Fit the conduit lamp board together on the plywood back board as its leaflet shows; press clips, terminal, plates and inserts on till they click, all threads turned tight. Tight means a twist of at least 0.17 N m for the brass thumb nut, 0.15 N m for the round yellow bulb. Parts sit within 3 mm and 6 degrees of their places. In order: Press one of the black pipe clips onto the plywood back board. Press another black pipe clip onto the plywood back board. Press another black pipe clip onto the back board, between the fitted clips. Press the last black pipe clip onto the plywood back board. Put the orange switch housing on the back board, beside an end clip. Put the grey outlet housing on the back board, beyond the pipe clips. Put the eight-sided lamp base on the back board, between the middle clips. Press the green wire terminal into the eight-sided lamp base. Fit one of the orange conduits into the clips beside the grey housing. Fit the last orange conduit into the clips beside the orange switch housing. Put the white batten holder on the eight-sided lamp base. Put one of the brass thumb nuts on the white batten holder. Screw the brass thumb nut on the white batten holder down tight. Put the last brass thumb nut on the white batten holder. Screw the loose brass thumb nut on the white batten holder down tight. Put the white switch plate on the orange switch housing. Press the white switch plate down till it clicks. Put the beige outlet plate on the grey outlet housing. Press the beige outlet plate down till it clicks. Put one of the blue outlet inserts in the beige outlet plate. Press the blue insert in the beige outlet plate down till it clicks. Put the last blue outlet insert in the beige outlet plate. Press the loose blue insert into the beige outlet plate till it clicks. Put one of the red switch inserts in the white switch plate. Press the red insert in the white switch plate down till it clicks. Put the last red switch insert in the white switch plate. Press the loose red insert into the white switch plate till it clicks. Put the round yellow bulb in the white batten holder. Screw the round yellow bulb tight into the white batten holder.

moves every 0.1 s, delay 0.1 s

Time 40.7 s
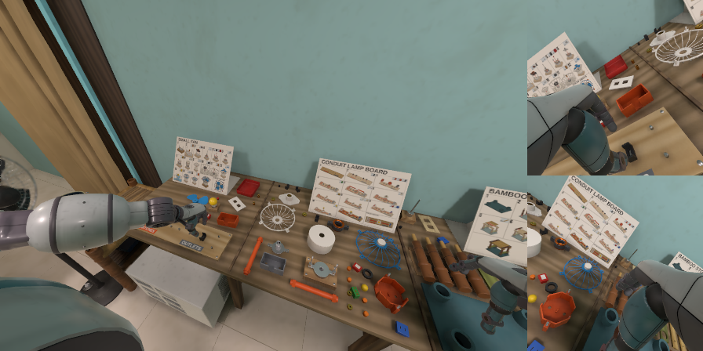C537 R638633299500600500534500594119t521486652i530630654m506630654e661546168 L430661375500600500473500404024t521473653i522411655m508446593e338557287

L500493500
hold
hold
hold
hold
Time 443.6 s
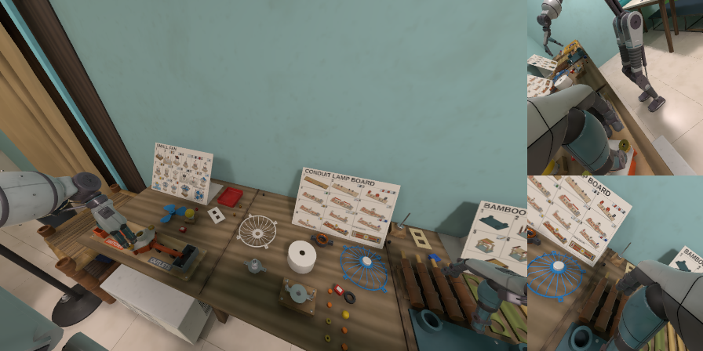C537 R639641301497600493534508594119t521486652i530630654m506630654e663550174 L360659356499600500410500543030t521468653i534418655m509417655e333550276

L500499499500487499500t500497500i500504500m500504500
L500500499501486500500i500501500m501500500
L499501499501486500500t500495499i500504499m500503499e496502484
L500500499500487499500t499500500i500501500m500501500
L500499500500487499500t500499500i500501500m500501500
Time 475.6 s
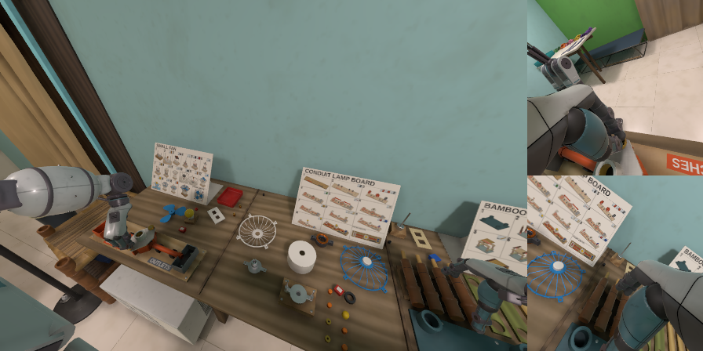C537 R639641300497600493534508594119t521486652i530630654m506630654e663550174 L360665356499600500451500587000t522448652i534437654m509437654e338551289

L499499497501442499500t501488496i498506498e485499457
L499499498501441498500m499505497
L499500497501441498500t502486495i498507497m500506497e484501442
L498498498502442499500t501491497i499505498m500504498
L500500498502449498500t500499499i500501499m500501500
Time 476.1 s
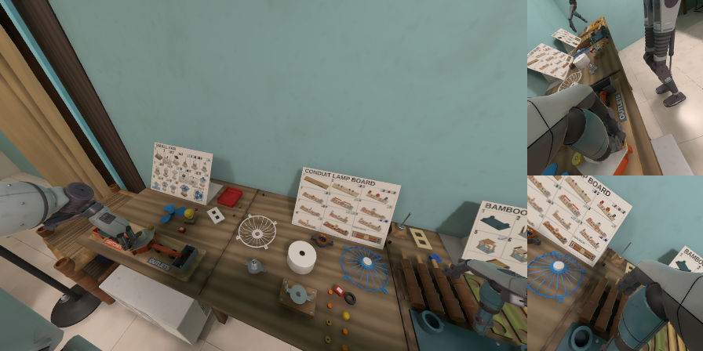C537 R639640300497600493534508594119t521486652i530630654m506630654e663549173 L360665355498600498400499507000t521447652i534437654m509437654e331550269

L500506497502471498500t500501500i500499500m500499501
L500509499502498499500m500499500
L500508502501528500500
L500508502500550501500t500499499
L499507503500558501500
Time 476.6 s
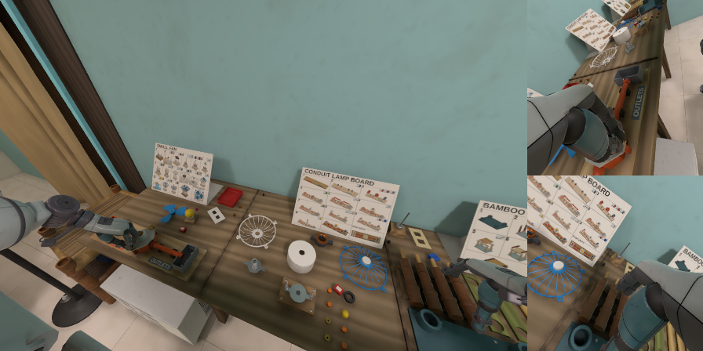C537 R639641301497600493534508594119t521486652i530630654m506630654e663550175 L360666356500600500401500488000t521450653i533438654m509436654e330551268

L499507503499559501500t501494498i500501500m500502499
L499508503499559501500t502487496i499504499m499506498
L499508503499559501500t502483494i498507497m499508496
L499508503500559502500t502483494
L500506503500552502500
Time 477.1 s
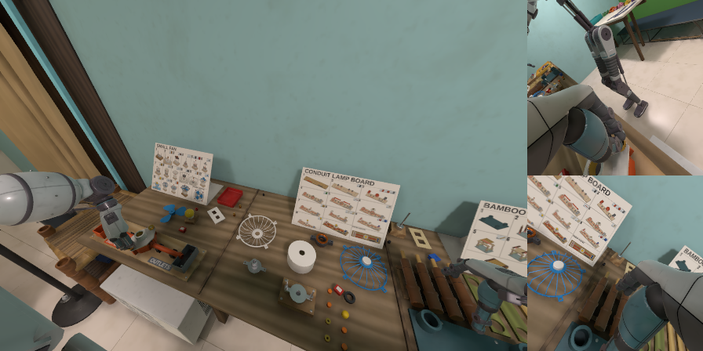C537 R639641301497600493534508594119t521486652i530630654m506630654e663550174 L360666356501600500444500583000t521447652i534438654m508438653e338551291

L500501503500530501500
L500497503500503501500
L499497500500473501500
L499498498500451500500
L499499497500443499500
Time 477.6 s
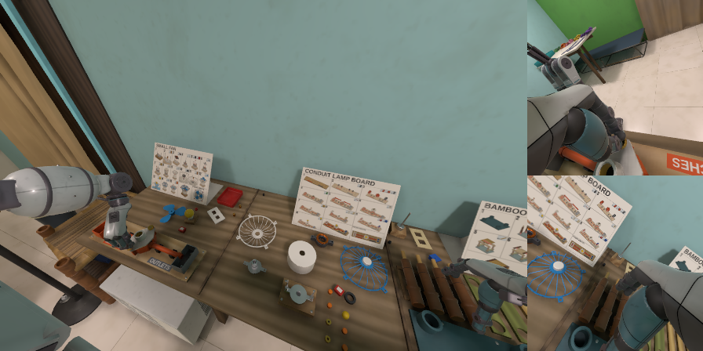C537 R639641300497600493534508594119t521486652i530630654m506630654e663549173 L360665356499600500452500587000t521447652i534437654m508438653e338551288

Re501501500 L499499498501442499500e484501457
L498500497501441499500
L500500498501435498500
L499500496502438498500t502489496i498506498m500505498e485502433
L499500497502449498500t501497499i499502500m500501500
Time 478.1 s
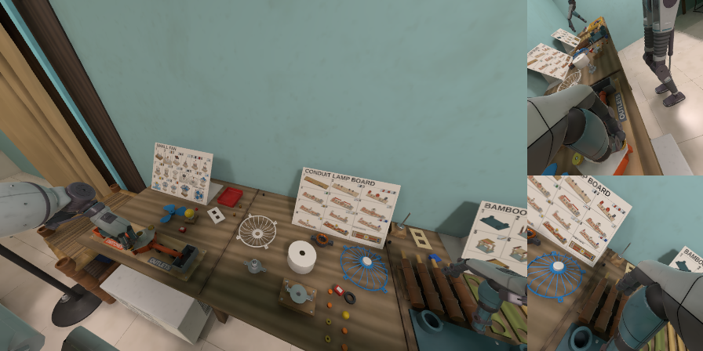C537 R639641300497600493534508594119t521486652i530630654m506630654e663550174 L360665355499600498400499507000t521447652i534437654m508438653e331551269

L500505498502471498500t500501500i500499500m500499500
L500510499502498499500
L501508502501528500500m500499500
L500507502500550501500
L499507502500558501500i501500501m500502500
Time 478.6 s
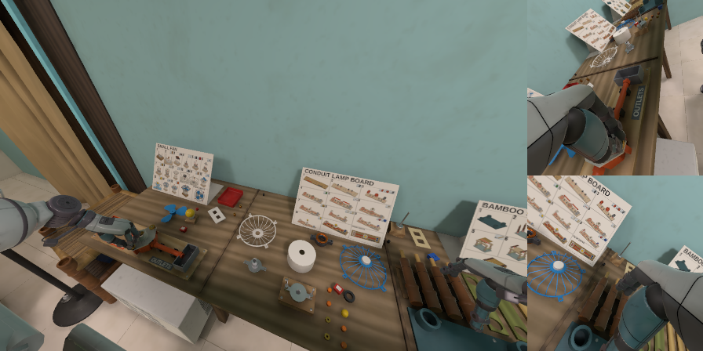C537 R639642302497600493534508594119t521486652i530630654m506630654e663551175 L360667357500600500402500478000t521449652i533438653m509436654e329552262

L499507502499559501500t501496499i500502501m500503500
L499507502499559501500i500500501m500502499
L500508503499560501500t501494499i500499500
L499508503499560502500t501492498i499500499m500502499
L499506503500552502500t501492498i499501499m500503499
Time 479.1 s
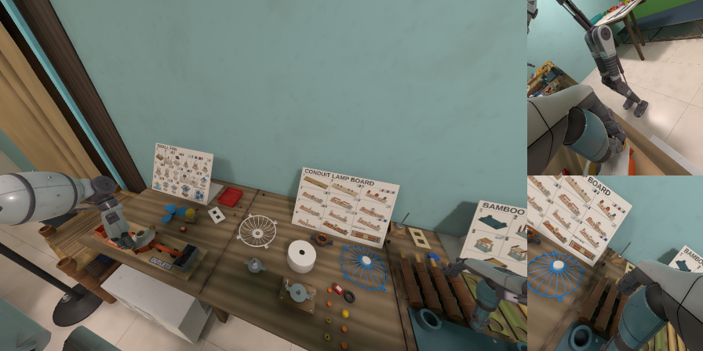C537 R639642301497600493534508594119t521486652i530630654m506630654e663551175 L360666357501600500445500583000t521450653i533438654m509437654e339551293

L500501502500530501500t501491497i499503499m500503498
L500498502m500504498
L499497501t501491497i499505498
Lt501490497m499505498
Lt502489496i499505498m499505497
